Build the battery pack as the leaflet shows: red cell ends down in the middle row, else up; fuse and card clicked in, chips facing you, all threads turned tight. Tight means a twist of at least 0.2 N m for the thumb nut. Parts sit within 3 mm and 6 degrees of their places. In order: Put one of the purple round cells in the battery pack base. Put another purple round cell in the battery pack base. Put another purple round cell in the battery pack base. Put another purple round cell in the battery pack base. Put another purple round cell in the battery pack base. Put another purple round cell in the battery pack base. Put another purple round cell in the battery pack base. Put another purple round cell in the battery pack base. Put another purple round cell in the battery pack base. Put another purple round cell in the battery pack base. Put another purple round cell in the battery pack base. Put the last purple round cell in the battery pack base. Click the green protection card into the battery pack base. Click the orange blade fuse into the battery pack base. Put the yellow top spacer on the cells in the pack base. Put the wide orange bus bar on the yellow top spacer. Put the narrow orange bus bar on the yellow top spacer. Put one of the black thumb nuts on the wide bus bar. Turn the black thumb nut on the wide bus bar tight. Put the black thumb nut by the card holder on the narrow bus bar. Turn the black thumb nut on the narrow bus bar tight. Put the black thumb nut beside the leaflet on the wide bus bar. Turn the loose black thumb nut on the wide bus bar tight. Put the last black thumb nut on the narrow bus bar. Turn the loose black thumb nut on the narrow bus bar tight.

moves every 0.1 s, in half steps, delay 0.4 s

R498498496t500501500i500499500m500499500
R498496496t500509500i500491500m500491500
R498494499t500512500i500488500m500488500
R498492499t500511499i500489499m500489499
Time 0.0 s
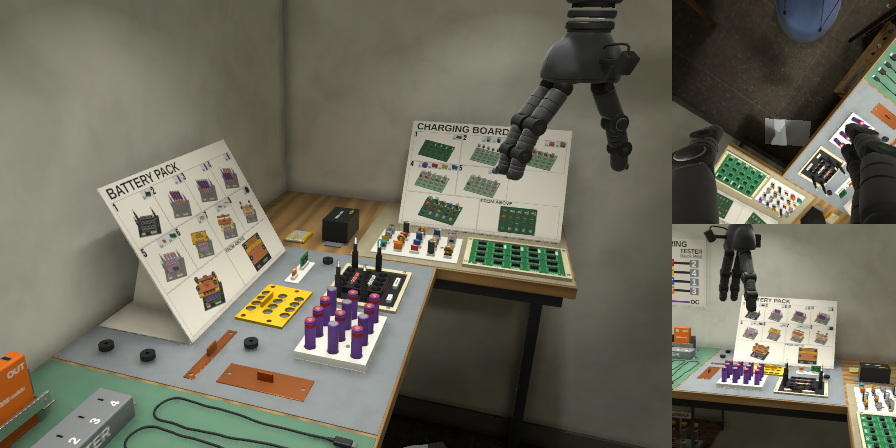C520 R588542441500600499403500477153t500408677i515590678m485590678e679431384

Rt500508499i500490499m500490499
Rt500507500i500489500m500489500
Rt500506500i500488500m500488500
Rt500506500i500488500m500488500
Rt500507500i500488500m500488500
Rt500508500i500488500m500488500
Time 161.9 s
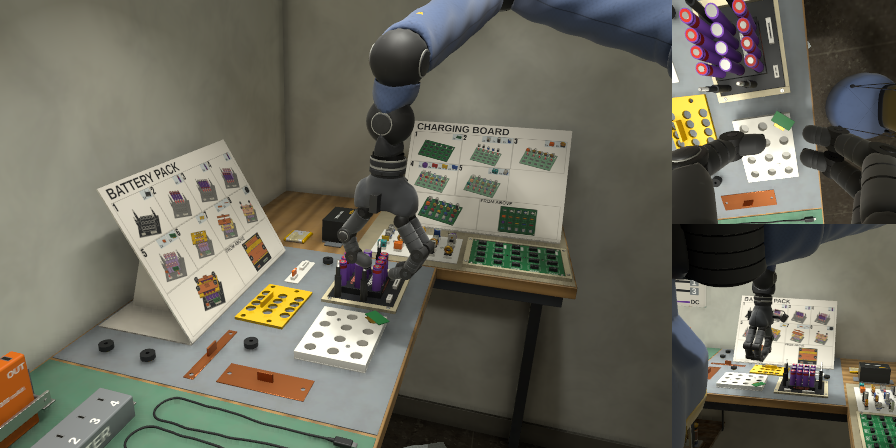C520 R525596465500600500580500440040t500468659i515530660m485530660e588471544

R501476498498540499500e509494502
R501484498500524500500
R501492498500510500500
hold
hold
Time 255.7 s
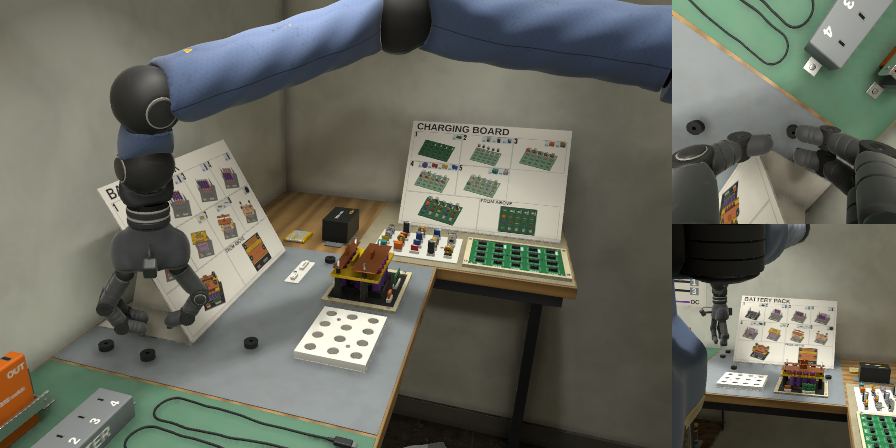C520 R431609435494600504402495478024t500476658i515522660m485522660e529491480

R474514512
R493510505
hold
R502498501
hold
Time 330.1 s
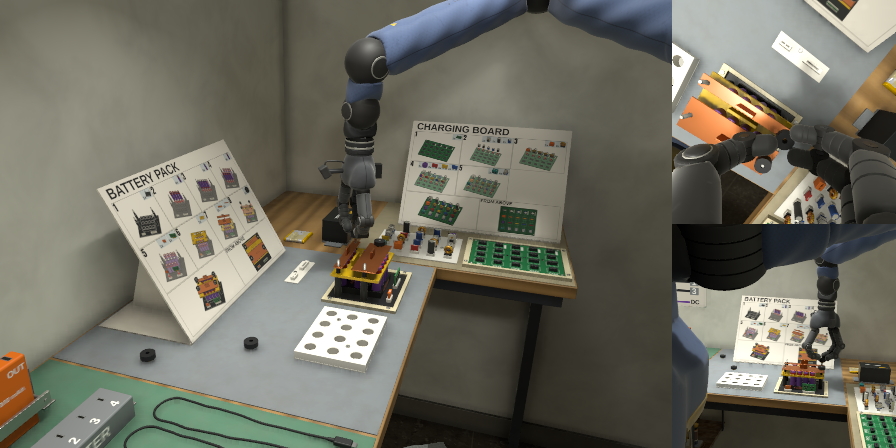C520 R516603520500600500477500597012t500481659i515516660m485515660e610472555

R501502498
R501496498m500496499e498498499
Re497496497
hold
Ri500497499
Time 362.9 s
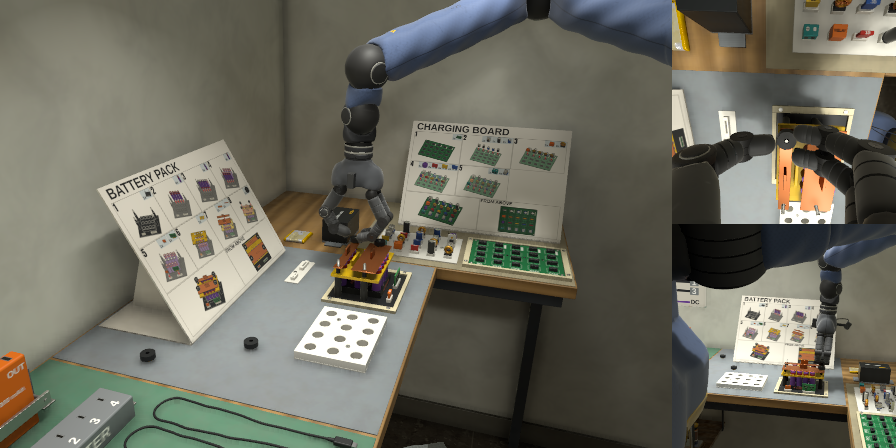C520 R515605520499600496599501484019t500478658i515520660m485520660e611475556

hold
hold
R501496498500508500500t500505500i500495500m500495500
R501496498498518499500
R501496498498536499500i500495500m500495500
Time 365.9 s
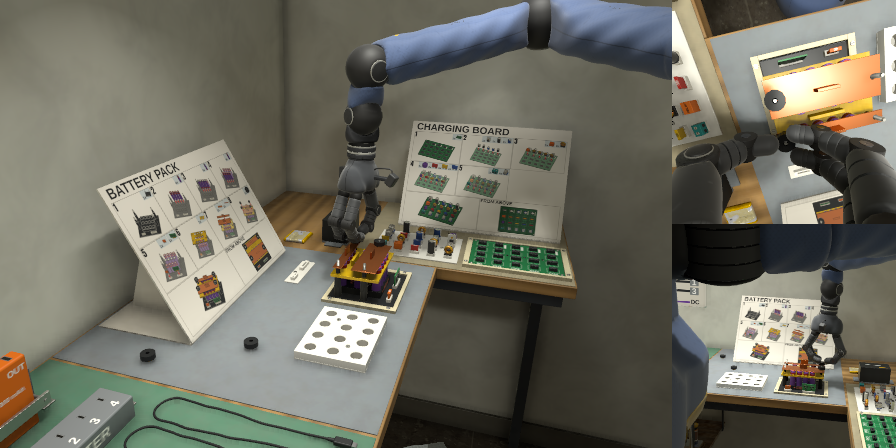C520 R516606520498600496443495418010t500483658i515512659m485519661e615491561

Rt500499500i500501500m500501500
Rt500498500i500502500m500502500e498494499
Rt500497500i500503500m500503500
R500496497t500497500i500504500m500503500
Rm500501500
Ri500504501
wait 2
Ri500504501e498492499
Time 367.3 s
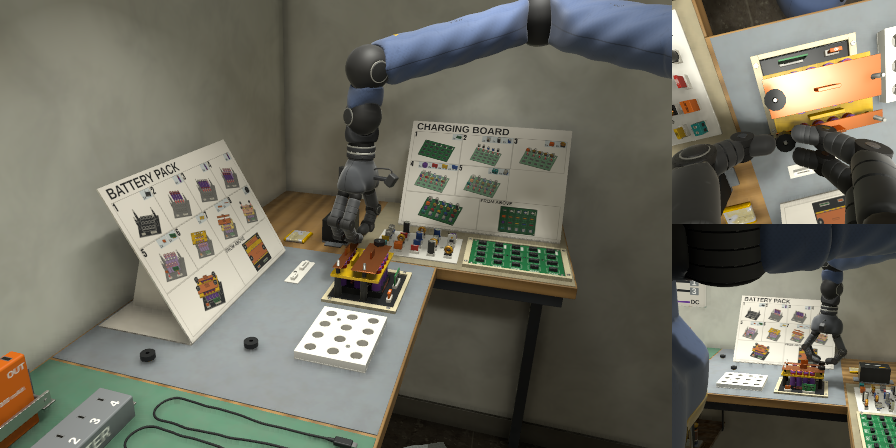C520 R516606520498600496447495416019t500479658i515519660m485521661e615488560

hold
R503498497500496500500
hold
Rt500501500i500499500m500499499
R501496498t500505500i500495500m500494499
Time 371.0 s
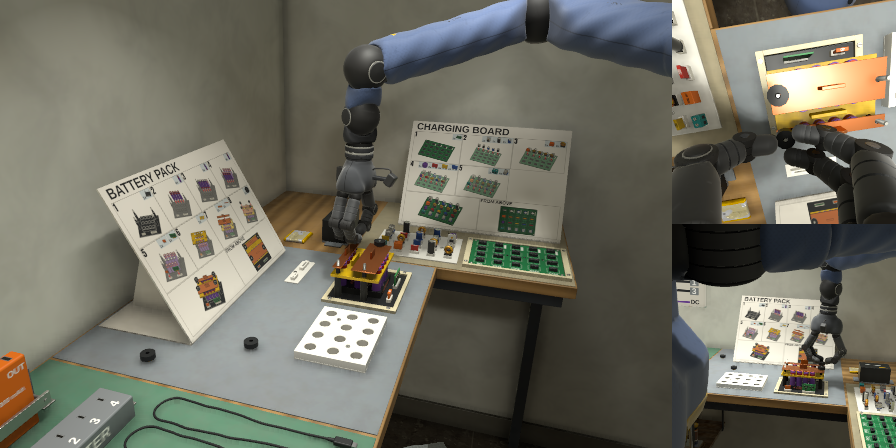C520 R515606521499600497448497415011t500481659i515518660m485511661e613488559

R504500495500514500500
R501496498500496500500
hold
hold
hold
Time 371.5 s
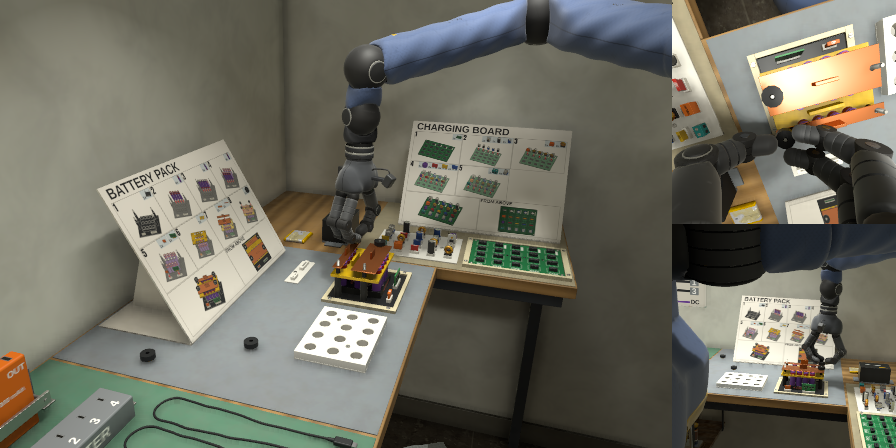C520 R515606521498600497437497422011t500481659i515518660m485510660e614488560

hold
Rt500508496i500491496m500494497
Rt500501499i500498499m500499499
Rt500499500i500501500m500501500
Rt500497500i500503500m500503500
Rt500496500i500504500m500504500
Rm500505500
Rt500499500i500500499m500508500
hold
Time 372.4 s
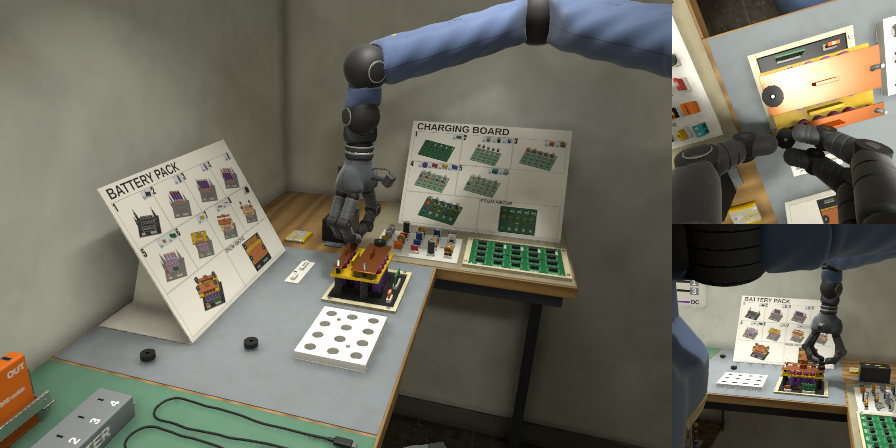C520 R515606521499600497439496421012t500481659i515519661m485511661e614488560

Rt500501500i500498500
Ri500499500
R503496497500498500500
R504498495502490501500
R505498494502478501500
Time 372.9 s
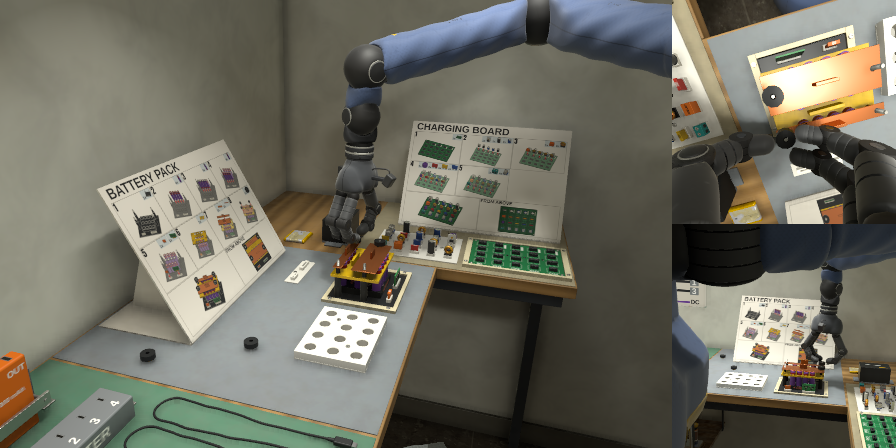C520 R515606521499600497439497421020t500478659i515521660m485520661e614488560

R504496495502458501500
R501494498502438501500e497490497
R498494499502420501500
R498494499503408503500
R500496497503404503500e497488497
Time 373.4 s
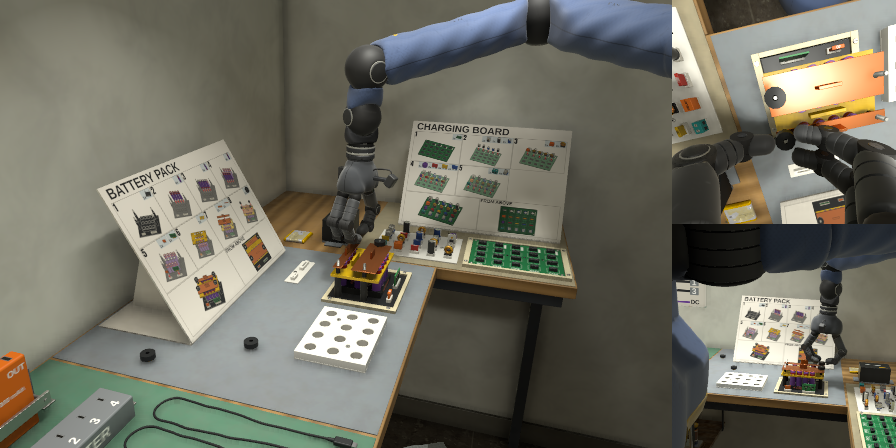C520 R516606521498600497446497416020t500478659i515520660m485521661e614488560

R501496496503402503500
R498496496502402504500e494486495
R501498496502402504500
R500498497503402503500
R500498497503402503500e491488495
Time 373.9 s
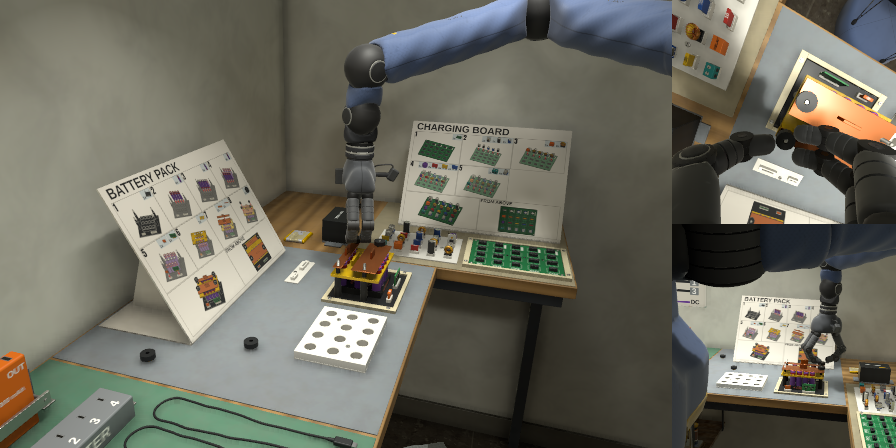C520 R515605521499600497526498403020t500478659i515520660m485521661e613484559

R498500496503408503500
R501500496503418503500
R503500497500442503500e495496496
R501496498499474502500
Rm500500499
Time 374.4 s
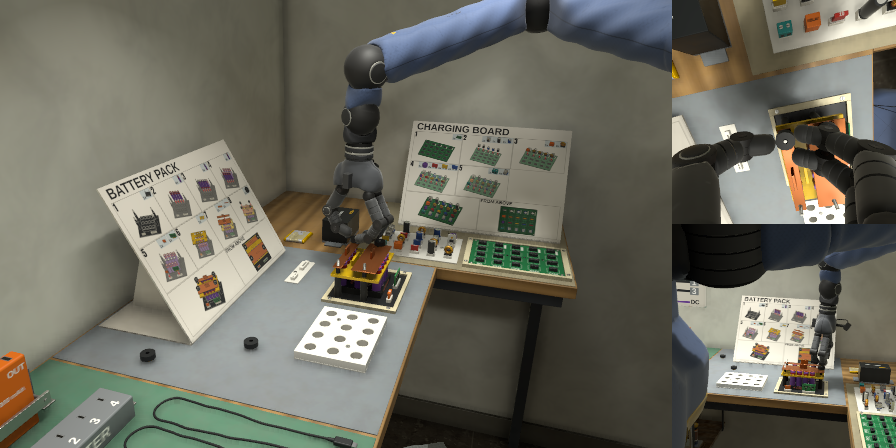C520 R515606521499600497592500461020t500478659i515520660m485521661e611480557

hold
hold
Rt500505500i500495500m500495500
hold
Ri500495500
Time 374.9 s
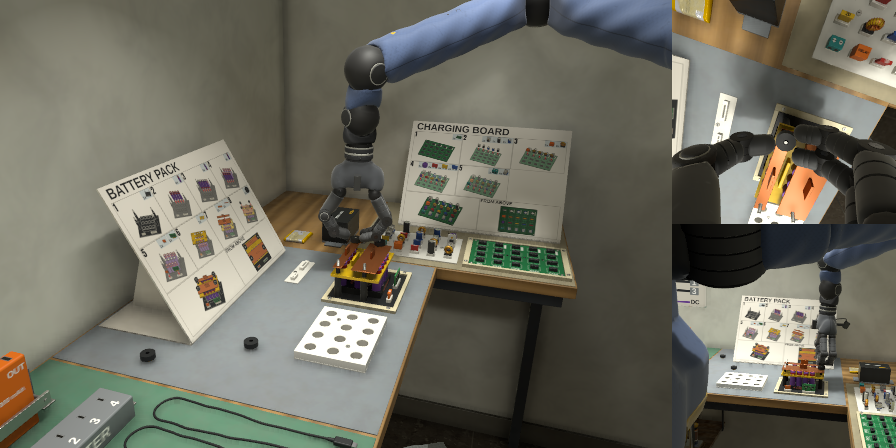C520 R515606520499600497600501494020t500478659i515520660m485520660e611479557

Rt500499500i500499500m500495500
R503498497t500502498i500497498m500498499
Rt500507495i500493496m500494496
Rt500510495i500492496m500494496
Rt500509495
Rt500510495i500491496m500493496
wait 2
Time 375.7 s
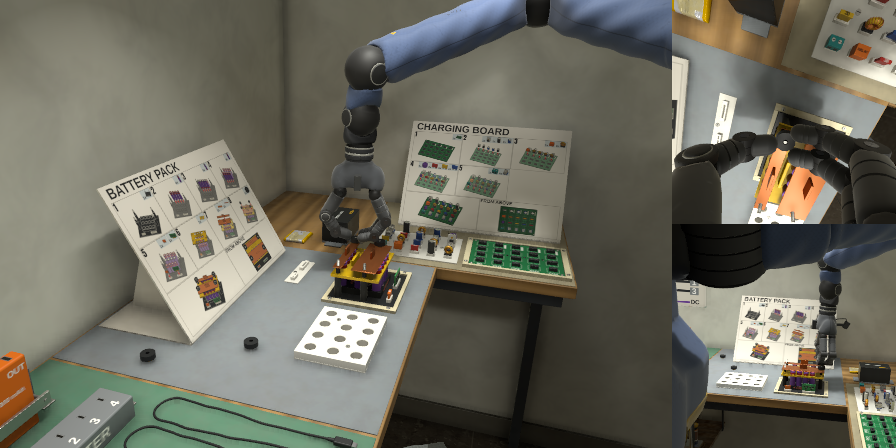C520 R515606520499600497600501494012t500482658i515517660m485516660e611479557

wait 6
R501498498500504500500
R501498498500508500500
R501498498500510500500m500492496
R501498498500510500500t500511494i500490495m500491495
R501498498500512500500t500512493i500489494m500489494
R500498497500512500500t500513493i500488494
R500498497500512500500
R501498496500510500500i500489494
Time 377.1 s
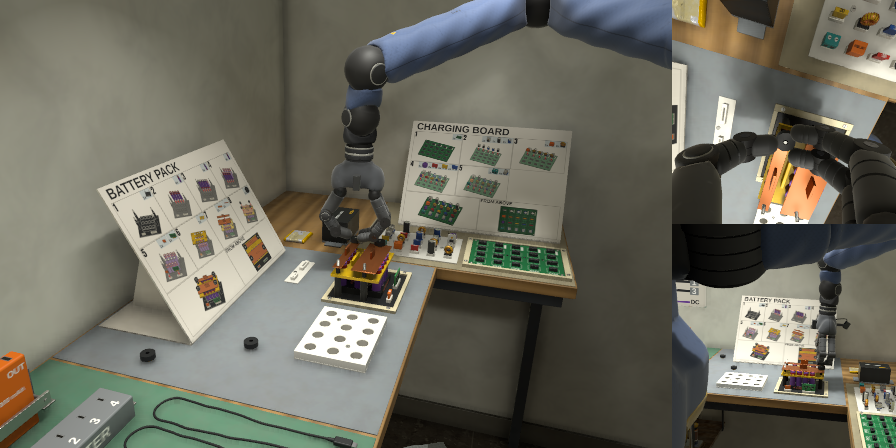C520 R515606520499600497599501487012t500482658i515516660m485516660e612480557

R501498496500508500500
R501498496500506500500
R501498496500506500500
hold
R501498496500504500500
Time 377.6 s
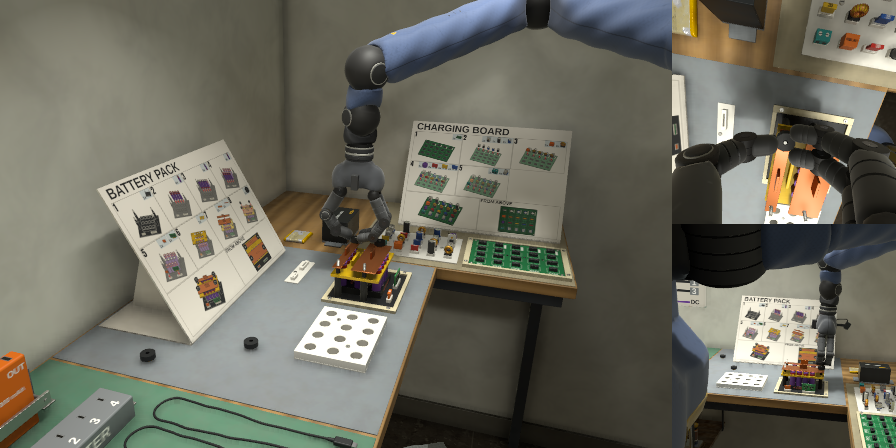C520 R515606521498600497598501479012t500482658i515516660m485517660e612480557

R501498496500506500500
R501498496500506500500
R501496498500498500500
hold
hold
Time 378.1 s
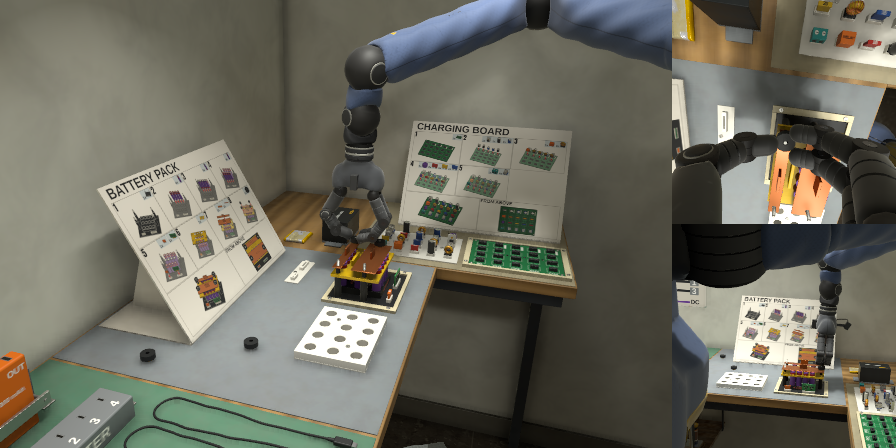C520 R515606521499600497597501475012t500482658i515516660m485517660e612480558

Rm500487493
hold
Rt500509496i500492496m500491495
Rt500503499i500498499m500497499
Rt500499500i500501500m500501500
Rt500497500i500503500m500503500
Rt500496500i500504500m500504500
Rt500495500i500506500m500505500
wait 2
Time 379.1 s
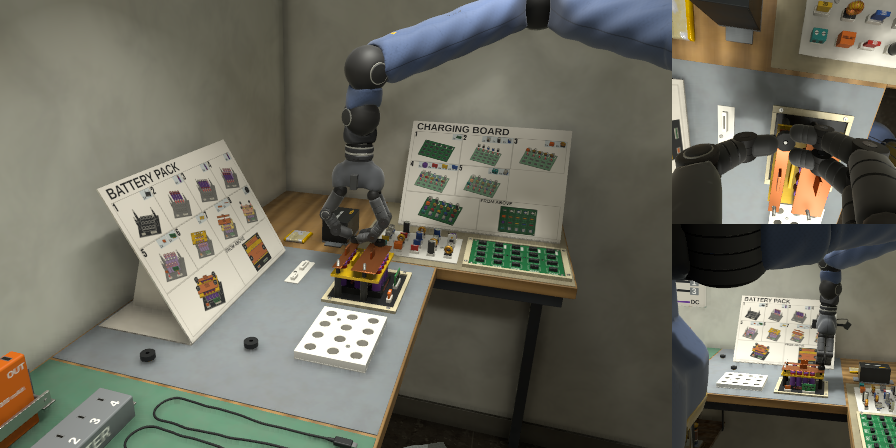C520 R515606521499600497597501476013t500482658i515516661m485517661e612480558

hold
hold
hold
hold
hold
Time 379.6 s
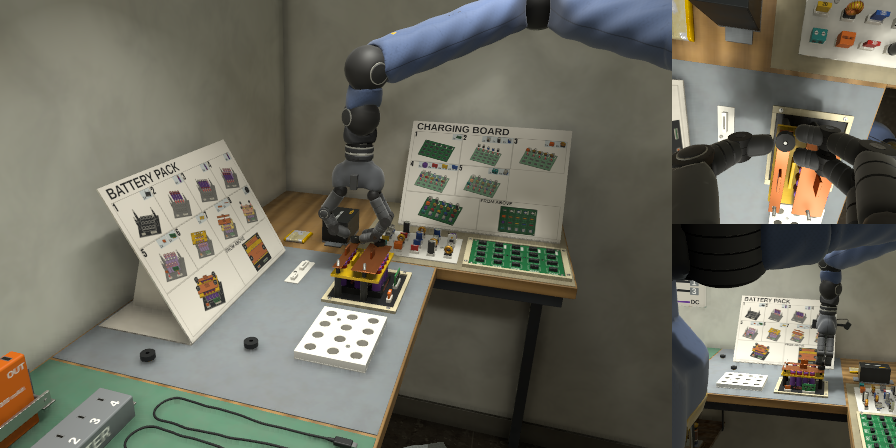C520 R515606521499600497597501476024t500477658i515522661m485522661e612480558

hold
R501494496
R498480493
R492468485500502500500
R475470464502506501500
R459480440503508500500
R445492423503510500500e419490463
R435498412501512498500e411490457
R435502412501514498500e409496453
R437504413503514500500
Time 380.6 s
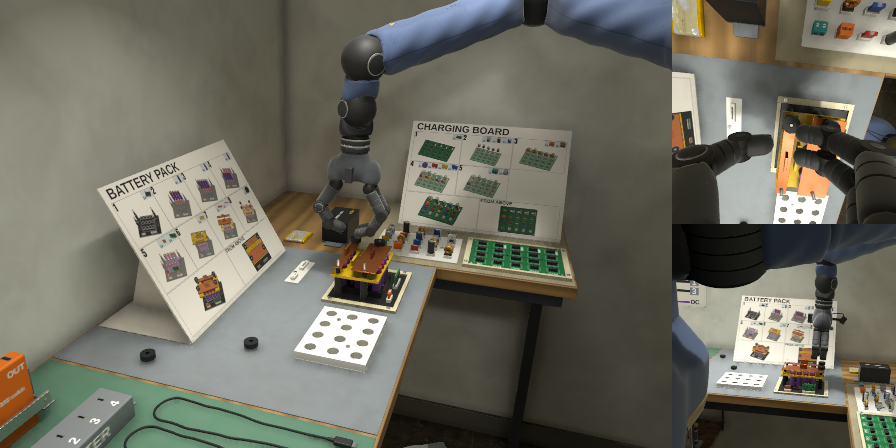C520 R510601514498600498596501472024t500477658i515522661m485522661e606478555

R437502413502512501500
R435502409502512501500
R437502411503512500500e412510440
R435502409503512500500e415506434
R435502412502514501500e420510433
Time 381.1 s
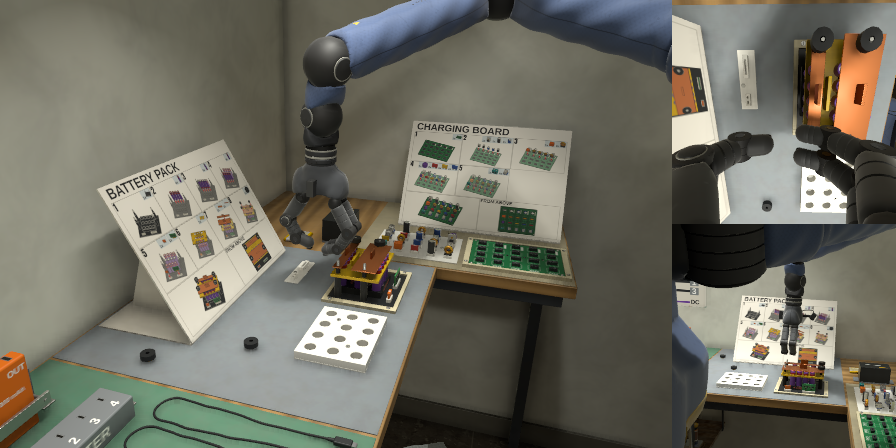C520 R493602491499600500592501461024t500476658i515522661m485522661e582476541

R435502412502514501500e424512432
R437502411502512501500e424514426
R437504411503512500500e426518423
R435502412502512501500e427516416
R435502412502512501500
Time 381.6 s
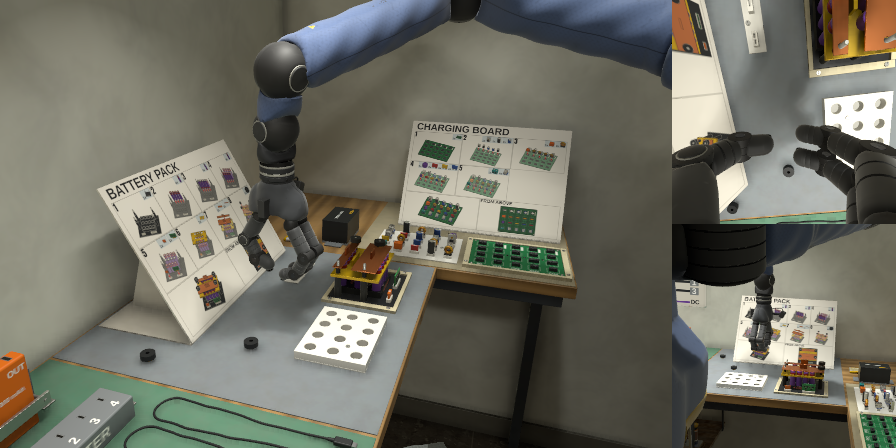C520 R475603468500600502587501450024t500476658i515522661m485522661e559478523

R434504414503512500500
R429504417503512500500
R424504423502512501500
R419506435502512501500
R415506465502508501500
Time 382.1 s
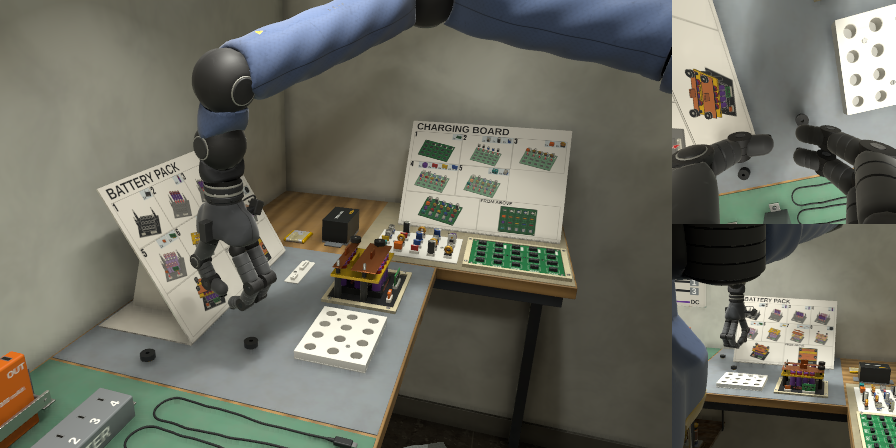C520 R457605445501600504580501441024t500476658i515522661m485522661e541481500

R416510495502506501500
R425522518
R441530527
R466532521e486534467
R487526510e493524484
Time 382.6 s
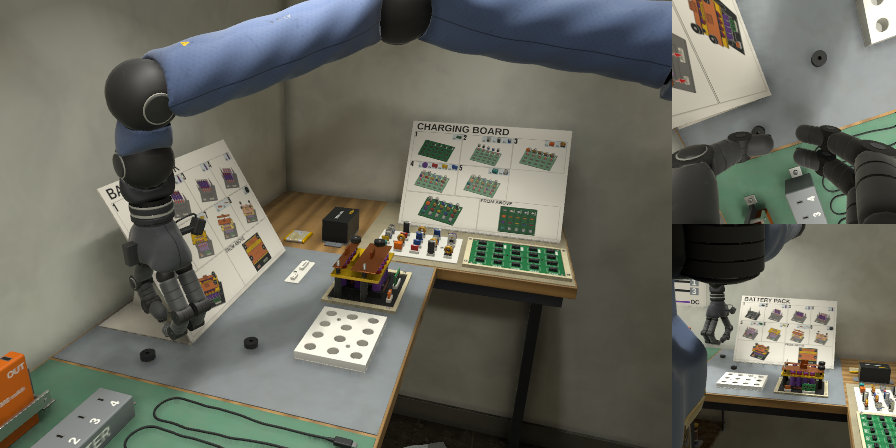C520 R435607433503600505575501434024t500476658i515522661m485522661e527488475

R500512503e496510492
Re498506496
hold
R501498498
hold
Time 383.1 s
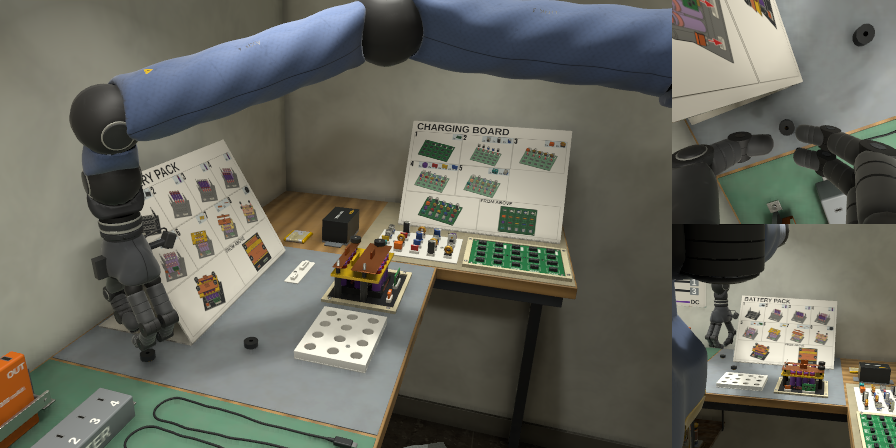C520 R427615436502600505575501433024t500476658i515522661m485522661e524494467

hold
hold
hold
hold
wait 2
R504508501
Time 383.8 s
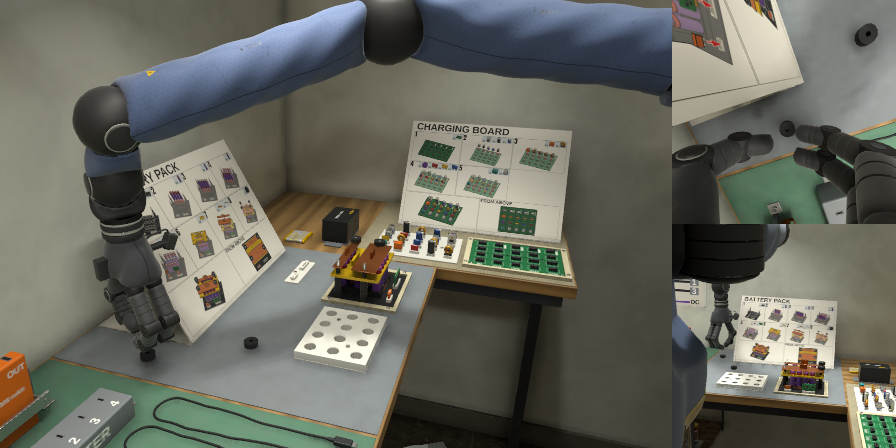C520 R427615437502600505575502433024t500476658i515522661m485522661e524494467

R507520501
R507530501
R504532501
R503528500
R503516497
R503506497
hold
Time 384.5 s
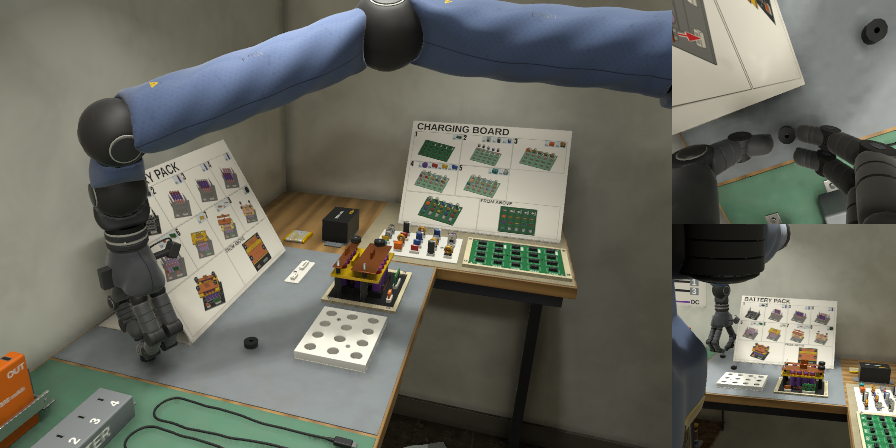C520 R427621437502600505575502433024t500476658i515522661m485522661e524498468

hold
hold
Rt500506500i500494499m500494499
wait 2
Rt500503500i500495500m500495500
Ri500495500m500496500
